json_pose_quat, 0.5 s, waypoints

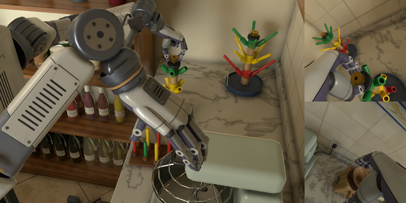R 619 -86 555, 0 0 -100, 100 0 0, 96, tips 15 -12 123, 21 106 124, 4 106 125, -13 107 122, -28 104 102. L 420 588 298, 3 -1 -100, -85 -53 -2, 25, tips 16 -27 124, 24 -66 126, 6 -67 125, -10 -43 56, -22 -41 51. Base. Camera 740 -461 969, -28 72 -63, 93 36 -1
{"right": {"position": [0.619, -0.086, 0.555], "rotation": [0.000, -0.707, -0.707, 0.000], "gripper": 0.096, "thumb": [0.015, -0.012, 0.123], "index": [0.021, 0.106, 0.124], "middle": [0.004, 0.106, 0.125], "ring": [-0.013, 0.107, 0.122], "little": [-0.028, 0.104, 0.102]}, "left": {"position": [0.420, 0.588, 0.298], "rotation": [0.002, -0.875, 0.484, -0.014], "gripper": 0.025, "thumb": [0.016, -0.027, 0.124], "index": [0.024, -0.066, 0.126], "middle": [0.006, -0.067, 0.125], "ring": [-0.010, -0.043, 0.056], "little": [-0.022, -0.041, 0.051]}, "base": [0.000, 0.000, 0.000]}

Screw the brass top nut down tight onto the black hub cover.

{"right": {"position": [0.619, -0.087, 0.555]}, "left": {"position": [0.420, 0.588, 0.297], "rotation": [-0.004, -0.657, 0.754, -0.014], "gripper": 0.010, "thumb": [0.016, -0.043, 0.120], "index": [0.023, -0.058, 0.124], "middle": [0.006, -0.060, 0.123], "ring": [-0.010, -0.042, 0.056], "little": [-0.021, -0.041, 0.052]}}
